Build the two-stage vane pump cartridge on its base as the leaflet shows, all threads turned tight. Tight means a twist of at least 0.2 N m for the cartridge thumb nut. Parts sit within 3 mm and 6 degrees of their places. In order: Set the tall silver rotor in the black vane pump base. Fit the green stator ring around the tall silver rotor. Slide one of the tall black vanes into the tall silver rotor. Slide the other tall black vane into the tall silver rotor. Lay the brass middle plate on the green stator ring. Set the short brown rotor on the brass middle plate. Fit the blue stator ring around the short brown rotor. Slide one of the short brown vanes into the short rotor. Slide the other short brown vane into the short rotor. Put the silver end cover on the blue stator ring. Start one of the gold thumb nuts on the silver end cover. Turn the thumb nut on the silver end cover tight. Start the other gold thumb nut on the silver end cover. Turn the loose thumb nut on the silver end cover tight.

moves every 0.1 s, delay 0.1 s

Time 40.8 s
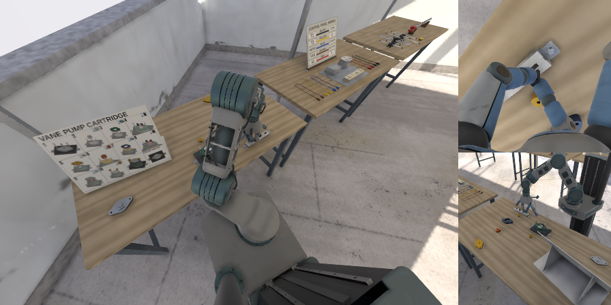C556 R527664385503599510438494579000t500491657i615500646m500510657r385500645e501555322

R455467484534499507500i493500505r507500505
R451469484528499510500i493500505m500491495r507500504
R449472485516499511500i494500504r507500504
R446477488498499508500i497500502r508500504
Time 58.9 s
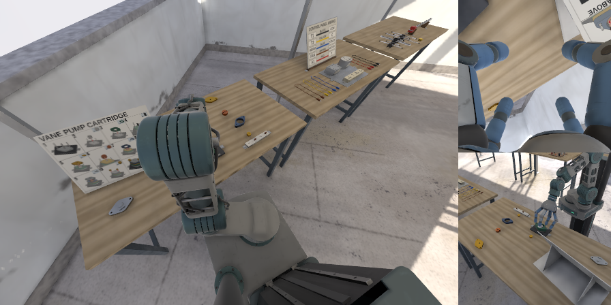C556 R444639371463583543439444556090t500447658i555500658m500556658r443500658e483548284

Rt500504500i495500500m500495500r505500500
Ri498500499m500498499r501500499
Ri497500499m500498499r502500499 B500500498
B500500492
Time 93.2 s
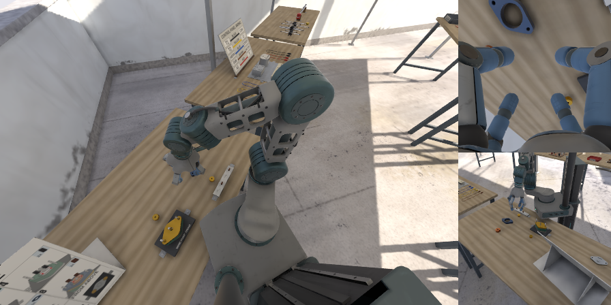C556 R457638329476595520464511407074t500453658i547500657m500547658r454500658e539548318

R511496558514519513500
R511497557510517511500
R510499552506513508500
R508501544502509505500
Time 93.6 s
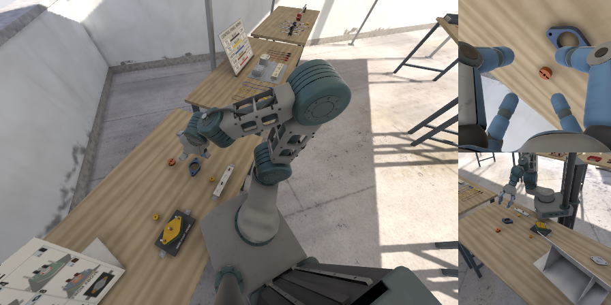C556 R462637354469585542439517422074t500453658i547500657m500547658r454500658e543548316

R505503532500506503500
R503505521500503502500
R501505511500501501500
hold
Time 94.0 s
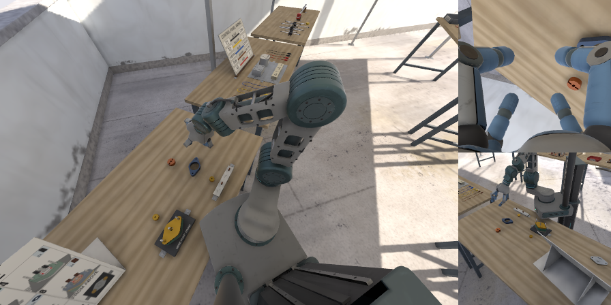C556 R464638367469584545433514427074t500453658i547500657m500547658r454500658e541547315

hold
hold
hold
hold
B496500505
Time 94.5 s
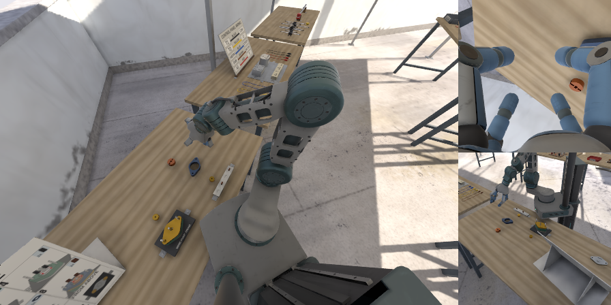C556 R464638367469584545433514427074t500453658i547500657m500547658r454500658e541547315

B488500517
B478499533
R500499498 B469499548
B462498558
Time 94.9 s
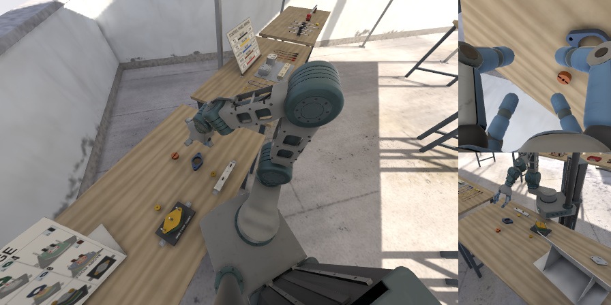C556 R464639367469584544433514427074t500453658i547500657m500547658r454500658e541547315

R500499499 B457497565
B454497569
R500500499 B453497568
B455497565
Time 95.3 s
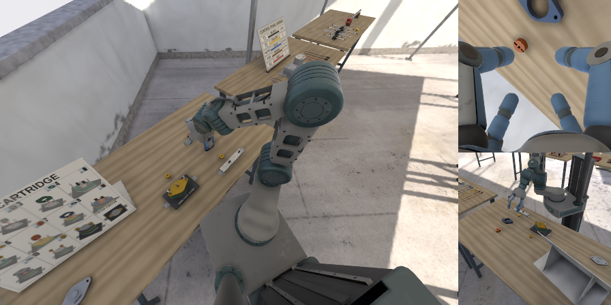C556 R464638367469584545433514427074t500453658i547500657m500547658r454500658e541547315

R500500500 B459498559
B466498548
B475499537
B485499522
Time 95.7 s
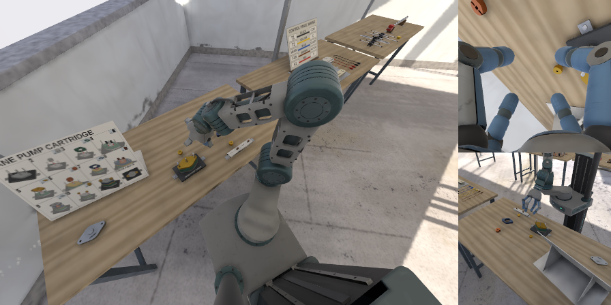C556 R464638367469584545433514427074t500453658i547500657m500547658r454500658e541547316

R501501502 B494499508
hold
hold
hold
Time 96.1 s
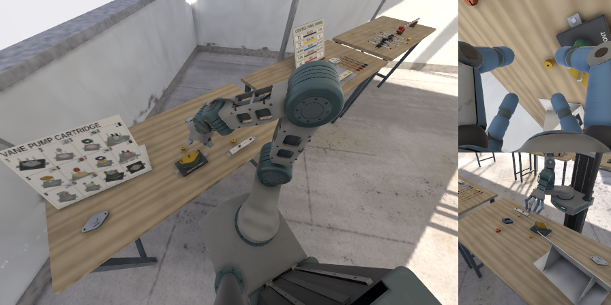C556 R464639367469584545433514427074t500453658i547500657m500547658r454500658e541547315

R500500501t500501500i499500500m500499500r501500500 B500500500
R501503511499502501500t500510500i490500500m500495500r505500500
R502507523499505503500t500505500
R503513538498511505500t500505500i495500500m500495500r505500500
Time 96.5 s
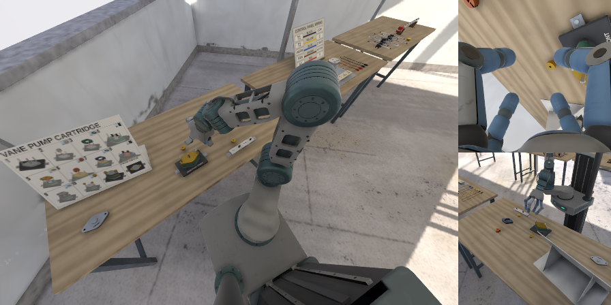C556 R464640372469584545431512429064t500460658i540500657m500543658r457500658e539547316

R504517550498516507500t500504500i496500500m500495500r505500500
R505519558498521508500m500495500r505500500
R506519560499525510500t500502499i496500499m500496499r504500499
R505520561497526511500t500507498i488500497m500488497r512500497
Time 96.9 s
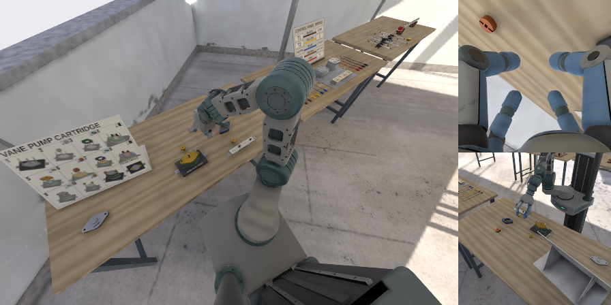C556 R466648395473582550412501452056t500463657i537500657m500538657r462500657e527550325

R505521561494526510500t500501500i500500501m500498500r502500500
R505521561487525507500t500499501i502500501
R504520559482523504500t500497501
R504518552483519501500
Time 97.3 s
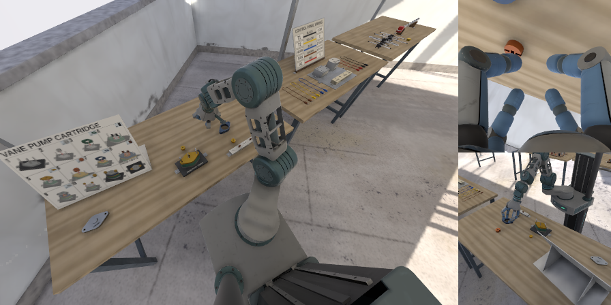C556 R468657420483589543402487487052t500464657i535500657m500535657r465500657e515558344

R503517542487514500500
R502513528492509501500r499500500
R502510517497505501500
R502505508
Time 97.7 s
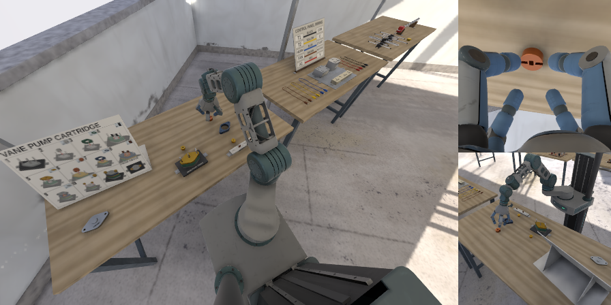C556 R469662432488594532401486503053t500464657i536500657m500536657r464500657e510566356

hold
hold
hold
R498503504494500498500
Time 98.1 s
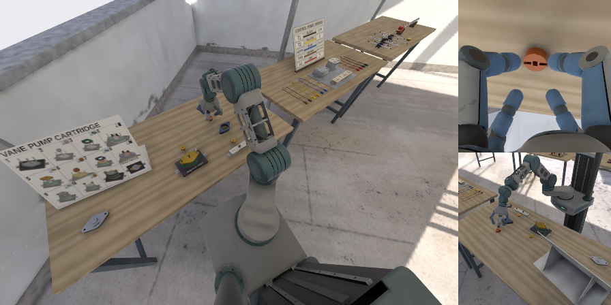C556 R469663433488594533401486504053t500464657i536500657m500536657r464500657e509567357

R496506508488500496500
R495509511483500494500
R496511511482500494500
R497515509484500495500
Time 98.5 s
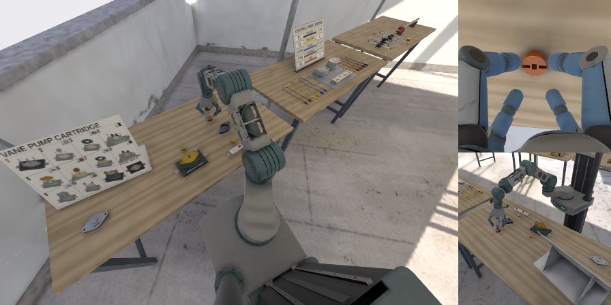C556 R468667437496599512400495506053t500464657i536500657m500536657r464500657e501579368

R497518507488500496500
R498517504493500497500
R500515502498500499500
R500511500
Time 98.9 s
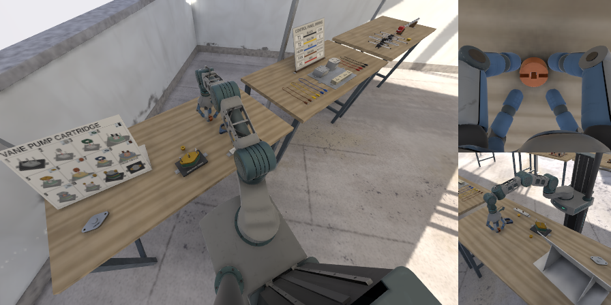C556 R467673438500600499400500507053t500464657i536500657m500536657r464500657e497591374

R501508500
hold
hold
R500500500
